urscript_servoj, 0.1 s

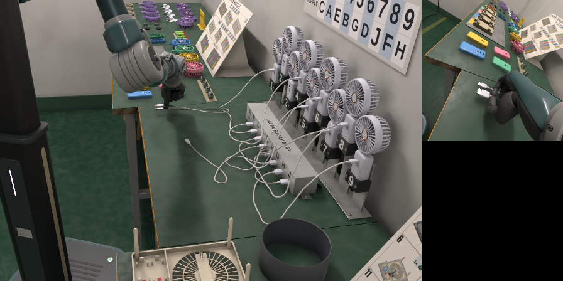R joints -33 31 5 107 41 -38 -11, 318 -283 822, -2 7 -100, 98 18 0, 0, tips 18 38 106, 19 53 107, 6 44 70, -10 41 62, -21 39 56. Torso joints 877. Base. Camera -937 -695 1470, 85 17 -51, 22 -97 4
servoj([-0.5735, 0.5371, 0.0901, 1.8608, 0.7168, -0.6678, -0.1979])
rq_move(255)
set_thumb([0.018, 0.038, 0.106])
set_index([0.019, 0.053, 0.107])
set_middle([0.006, 0.044, 0.070])
set_ring([-0.010, 0.041, 0.062])
set_little([-0.021, 0.039, 0.056])
set_torso([0.877])
set_base([0.000, 0.000, 0.0000])

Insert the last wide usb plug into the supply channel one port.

servoj([-0.5655, 0.5131, 0.1036, 1.8683, 0.6734, -0.7074, -0.1607])
set_thumb([0.019, 0.042, 0.104])
set_index([0.020, 0.050, 0.106])
set_ring([-0.010, 0.040, 0.062])
set_base([0.000, 0.000, -0.0001])
